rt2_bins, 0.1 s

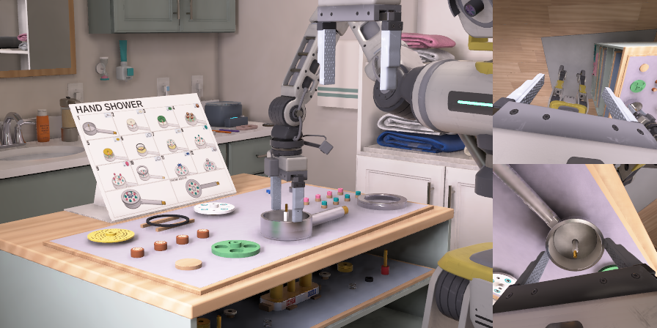R 145 -462 63, 0 0 -100, 23 97 0, 106. L 401 44 377, 0 0 -100, 0 -100 0, 110. Base. Camera 1066 803 442, -54 -83 -18, -84 54 0

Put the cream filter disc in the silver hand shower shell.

0 128 128 128 128 128 128 9 128 128 128 128 128 128 0 128 128 128
